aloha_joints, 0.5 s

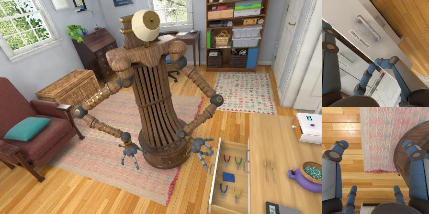R joints 98 73 -145 128 38 -64 -39, 290 -400 420, 0 0 -100, 0 100 0, 195, tips 0 -110 179, 109 0 179, 0 109 179, -109 0 179. L joints 32 53 -117 101 4 -111 126, 633 166 503, 58 58 -57, -40 -40 -82, 0, tips 0 10 176, 141 0 162, 0 -10 175, -144 0 159. Torso joints 95. Camera 1330 -375 1632, -78 23 -58, 39 91 -16
[0.554, 0.928, -2.040, 1.763, 0.067, -1.938, 2.197, 0.00, 0.000, 0.010, 0.176, 0.141, 0.000, 0.162, 0.000, -0.010, 0.175, -0.144, 0.000, 0.159, 1.712, 1.282, -2.523, 2.226, 0.669, -1.109, -0.680, 1.00, 0.000, -0.110, 0.179, 0.109, 0.000, 0.179, 0.000, 0.109, 0.179, -0.109, 0.000, 0.179, 0.095]

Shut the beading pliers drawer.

[0.507, 0.880, -2.090, 1.602, -0.008, -1.882, 2.252, 0.00, 0.000, 0.010, 0.177, 0.143, 0.000, 0.161, 0.000, -0.009, 0.176, -0.140, 0.000, 0.162, 1.712, 1.283, -2.522, 2.227, 0.669, -1.109, -0.680, 1.00, 0.000, -0.110, 0.179, 0.109, 0.000, 0.179, 0.000, 0.109, 0.179, -0.109, 0.000, 0.179, 0.095]
